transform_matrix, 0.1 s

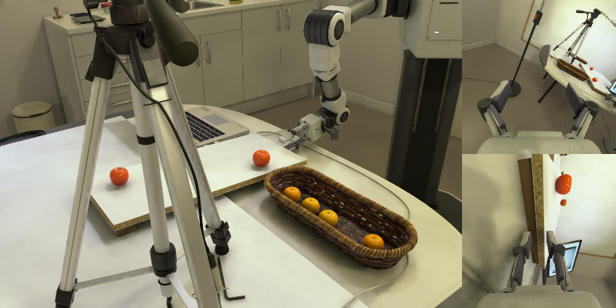R 441 -533 35, 66 -71 -25, 17 -18 97, 28. L 581 327 189, 78 -62 -13, -53 -75 41, 96. Camera 1636 -461 612, -87 -18 -45, -18 98 -4
right matrix: 0.731 0.172 0.660 0.441 0.682 -0.185 -0.707 -0.533 0.000 0.968 -0.252 0.035; gripper: 0.028
left matrix: 0.346 -0.527 0.776 0.581 0.250 -0.746 -0.618 0.327 0.904 0.408 -0.127 0.189; gripper: 0.096

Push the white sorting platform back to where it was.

right matrix: 0.731 0.172 0.660 0.443 0.682 -0.185 -0.707 -0.532 0.000 0.968 -0.252 0.035
left matrix: 0.345 -0.527 0.777 0.581 0.250 -0.746 -0.617 0.327 0.905 0.407 -0.126 0.189
